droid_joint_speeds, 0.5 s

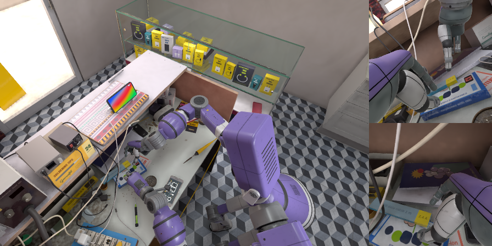R joints 105 77 -75 115 -136 69 -64, 573 -361 88, 40 31 -86, 52 -85 -6, 34, tips 15 13 124, 15 81 125, 6 43 75, -10 40 66. L joints 94 4 -72 86 28 -33 33, 564 -252 78, 29 -49 -82, -48 66 -57, 12, tips 16 -31 124, 21 -57 126, 4 -58 125, -12 -58 122. Torso joints 287. Camera 468 217 1087, -18 -59 -79, -97 22 5

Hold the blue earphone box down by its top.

[0.00, -0.03, 0.00, -0.02, -0.01, 0.01, 0.00, 0.65, 0.000, 0.000, 0.000, 0.000, 0.000, 0.000, 0.000, 0.000, 0.000, 0.000, 0.000, 0.000, 0.00, 0.00, 0.00, 0.00, 0.00, 0.01, 0.00, 1.00, -0.001, -0.015, 0.000, 0.000, 0.007, 0.000, 0.000, 0.013, 0.000, 0.000, 0.009, 0.000, 0.001]
